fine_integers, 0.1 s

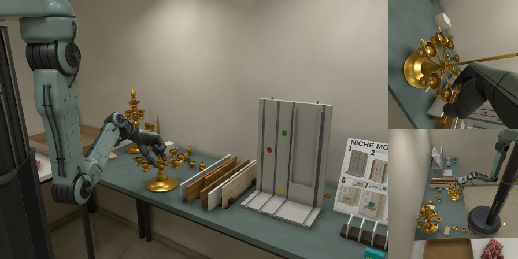R 364 314 966, 48 -32 -82, 57 82 1, 32, tips 19 21 149, 20 92 150, 8 53 88, -13 48 79. Base. Camera 326 -950 1484, 15 95 -29, 99 -16 -3
36382,31368,96636,7626,24297,-2233,3247,1926,2063,14891,1957,9179,15028,801,5263,8824,-1326,4815,7887,0,0,0

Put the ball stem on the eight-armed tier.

36521,30822,98979,7632,24289,-2254,3338,1937,1994,14891,1953,9215,15028,801,5272,8955,-1329,4870,7977,-35,0,-4
